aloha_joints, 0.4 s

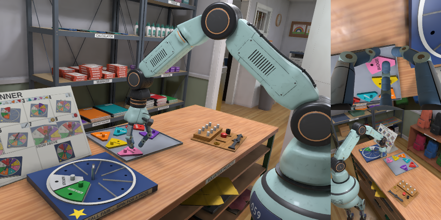R joints 42 42 89 6 46 -37, 412 -375 81, 1 1 -100, 99 -15 1, 25, tips 0 -20 146, 18 10 146, -18 11 146. Torso joints 306. Base. Camera 570 582 502, -26 -93 -27, -97 24 10
[0.732, 0.725, 1.549, 0.108, 0.797, -0.650, 0.18, 0.000, -0.020, 0.146, 0.018, 0.010, 0.146, -0.018, 0.011, 0.146, 0.306, 0.000, 0.000, 0.000]

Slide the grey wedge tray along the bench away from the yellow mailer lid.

[0.898, 0.787, 1.519, 0.113, 0.779, -0.947, 0.18, 0.000, -0.020, 0.146, 0.018, 0.010, 0.147, -0.018, 0.011, 0.146, 0.306, 0.000, 0.000, 0.000]
